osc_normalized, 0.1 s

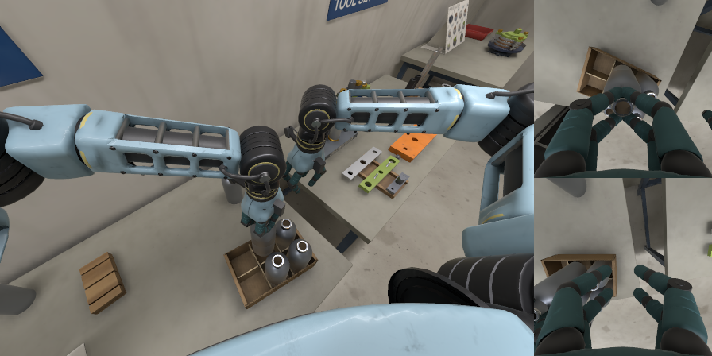R 410 -203 244, 1 1 -100, 22 -98 0, 28, tips 19 -22 131, 19 22 131, -19 23 131, -19 -22 131. L 326 -72 243, 0 0 -100, 59 -80 0, 0, tips 19 4 131, 19 -7 131, -19 -6 130, -19 5 130. Base. Camera 126 -23 674, 59 -17 -79, -28 -96 0

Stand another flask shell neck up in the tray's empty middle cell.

[0.000, 0.000, 0.000, 0.000, 0.000, 0.000, 0.48, 0.000, 0.000, 0.000, 0.000, 0.000, 0.000, 0.000, 0.000, 0.000, 0.000, 0.000, 0.000, 0.000, 0.000, 0.000, 0.000, 0.000, 0.000, 1.00, 0.000, 0.000, 0.000, 0.000, 0.000, 0.000, 0.000, 0.000, 0.000, 0.000, 0.000, 0.000, 0.000, 0.000, 0.000]
